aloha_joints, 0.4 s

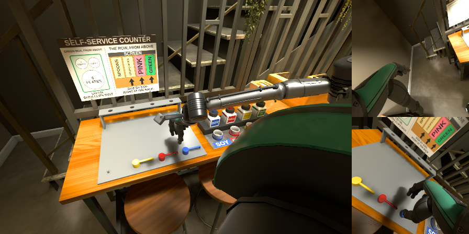R joints 41 101 -58 135 46 -59 78, 369 -374 108, -1 0 -100, 91 -40 -1, 38, tips 15 20 125, 24 73 126, 7 73 125, -10 40 66, -22 39 60. L joints 23 118 24 99 117 -92 19, 325 375 537, 0 0 -100, -100 0 0, 96, tips 15 12 123, 21 -106 124, 4 -106 125, -13 -107 122, -28 -104 102. Torso joints 400. Base. Head -45 36. Camera 67 -62 524, 57 -57 -59, -71 -71 1
[0.394, 2.053, 0.422, 1.734, 2.051, -1.611, 0.337, 1.00, 0.015, 0.012, 0.123, 0.021, -0.106, 0.124, 0.004, -0.106, 0.125, -0.013, -0.107, 0.122, -0.028, -0.104, 0.102, 0.714, 1.766, -1.011, 2.358, 0.807, -1.024, 1.354, 0.39, 0.015, 0.020, 0.125, 0.024, 0.073, 0.126, 0.007, 0.073, 0.125, -0.010, 0.040, 0.066, -0.022, 0.039, 0.060, 0.400, 0.000, 0.000, 0.000, -0.785, 0.627]

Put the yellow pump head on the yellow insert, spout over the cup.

[0.395, 2.053, 0.422, 1.734, 2.050, -1.612, 0.337, 1.00, 0.015, 0.012, 0.123, 0.021, -0.106, 0.124, 0.004, -0.106, 0.125, -0.013, -0.107, 0.122, -0.028, -0.104, 0.102, 0.698, 1.401, -0.973, 2.286, 0.694, -1.159, 1.202, 0.39, 0.015, 0.021, 0.125, 0.024, 0.073, 0.126, 0.007, 0.073, 0.126, -0.010, 0.040, 0.066, -0.021, 0.039, 0.060, 0.400, 0.000, 0.000, 0.000, -0.785, 0.627]
